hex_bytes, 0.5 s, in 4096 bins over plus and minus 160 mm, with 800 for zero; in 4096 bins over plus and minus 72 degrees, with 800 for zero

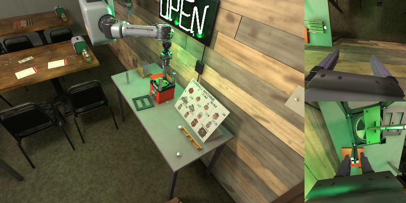R 114 851 1324, -1 100 0, -87 -1 -49, 31. L -247 642 1976, 0 100 0, -41 0 91, 94. Base. Camera 1854, 0 70 72, 100 0 0

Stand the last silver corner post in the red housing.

6E69505657FE80A742A22800800800800800800000800800800
